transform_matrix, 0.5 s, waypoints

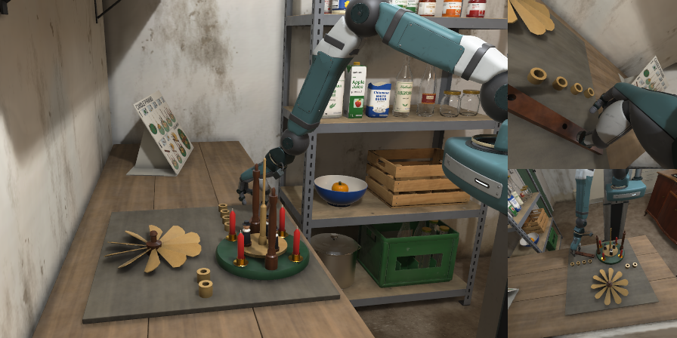R 536 -369 48, -2 -13 -99, 87 -50 5, 27, tips 15 18 124, 15 76 125, 6 43 74. Camera 608 848 521, -6 -96 -29, -100 5 2
matrix: 0.501 0.866 -0.017 0.536 0.857 -0.498 -0.132 -0.369 -0.123 0.051 -0.991 0.048; gripper: 0.027; thumb: 0.015 0.018 0.124; index: 0.015 0.076 0.125; middle: 0.006 0.043 0.074

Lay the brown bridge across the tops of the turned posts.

matrix: 0.306 0.950 -0.056 0.524 0.916 -0.310 -0.255 -0.342 -0.260 0.027 -0.965 0.045; index: 0.015 0.076 0.126; middle: 0.006 0.043 0.075
